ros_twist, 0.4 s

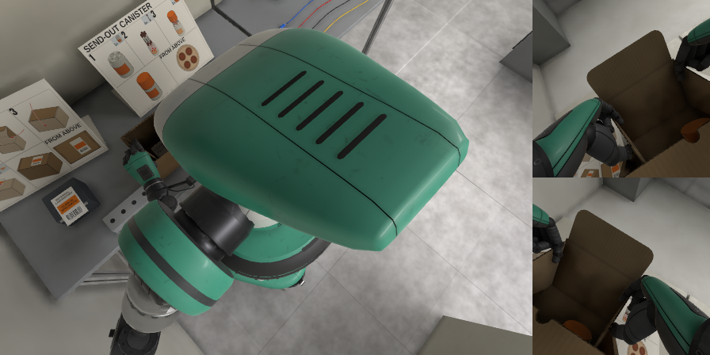R 433 -58 1046, 85 20 -49, 49 8 87, 25, tips 13 19 124, 15 75 125, 7 43 74, -9 40 66, -21 39 59. L 433 122 1039, 84 -21 -50, -50 9 -86, 24, tips 14 -20 125, 15 -74 126, 6 -44 75, -10 -40 66, -21 -39 59. Base. Camera -105 126 1846, 21 -25 -94, -72 -69 2

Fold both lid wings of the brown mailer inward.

right_twist: {linear: {x: -0.003, y: 0.000, z: -0.006}, angular: {x: 0.01, y: -0.05, z: 0.00}}
right_gripper: {position: 0.024}
right_thumb: {thumb_x: 0.003, thumb_y: -0.003, thumb_z: 0.001}
right_index: {index_x: 0.000, index_y: 0.000, index_z: 0.000}
right_middle: {middle_x: 0.000, middle_y: 0.000, middle_z: 0.000}
right_ring: {ring_x: 0.000, ring_y: 0.000, ring_z: 0.000}
right_little: {little_x: 0.000, little_y: 0.000, little_z: 0.000}
left_twist: {linear: {x: -0.003, y: 0.000, z: -0.006}, angular: {x: -0.01, y: -0.04, z: -0.01}}
left_gripper: {position: 0.025}
left_thumb: {thumb_x: 0.000, thumb_y: 0.000, thumb_z: 0.000}
left_index: {index_x: 0.000, index_y: 0.000, index_z: 0.000}
left_middle: {middle_x: 0.000, middle_y: 0.000, middle_z: 0.000}
left_ring: {ring_x: 0.000, ring_y: 0.000, ring_z: 0.000}
left_little: {little_x: 0.000, little_y: 0.000, little_z: 0.000}
cmd_vel: {linear: {x: 0.000, y: 0.000}, angular: {z: 0.000}}
